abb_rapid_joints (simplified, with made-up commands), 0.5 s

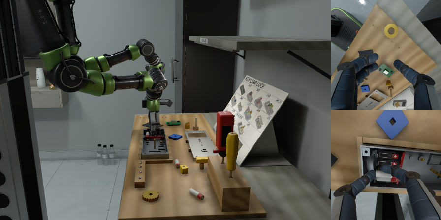R joints -33 11 76 37 -75 106, 448 88 57, 0 -3 -100, 19 -98 3, 27, tips 0 -28 145, 12 0 144, -12 32 147. L joints 16 -4 113 -13 -71 -161, 473 358 166, -1 0 -100, 82 57 -1, 31, tips 0 25 146, 12 -23 147, -12 -23 147. Torso joints 802. Base. Camera 438 -1057 465, 5 96 -27, 100 -6 0
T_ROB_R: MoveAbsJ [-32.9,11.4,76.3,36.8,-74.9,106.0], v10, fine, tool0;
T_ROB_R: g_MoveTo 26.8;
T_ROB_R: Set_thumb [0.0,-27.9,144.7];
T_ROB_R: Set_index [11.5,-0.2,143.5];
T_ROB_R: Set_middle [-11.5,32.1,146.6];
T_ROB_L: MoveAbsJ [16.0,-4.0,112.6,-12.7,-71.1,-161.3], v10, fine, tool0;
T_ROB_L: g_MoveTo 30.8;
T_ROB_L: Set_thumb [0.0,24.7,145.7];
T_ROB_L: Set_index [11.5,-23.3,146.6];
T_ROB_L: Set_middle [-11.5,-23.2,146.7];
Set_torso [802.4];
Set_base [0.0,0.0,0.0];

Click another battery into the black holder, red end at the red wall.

T_ROB_R: MoveAbsJ [-33.2,11.4,75.8,36.4,-74.7,105.7], v10, fine, tool0;
T_ROB_R: g_MoveTo 12.4;
T_ROB_R: Set_thumb [0.0,-20.3,142.8];
T_ROB_R: Set_index [11.5,-0.2,143.6];
T_ROB_R: Set_middle [-11.5,19.3,143.7];
T_ROB_L: g_MoveTo 31.1;
T_ROB_L: Set_thumb [0.0,25.0,145.8];
T_ROB_L: Set_index [11.5,-23.6,146.9];
T_ROB_L: Set_middle [-11.5,-23.1,147.0];
Set_base [0.1,0.0,0.0];
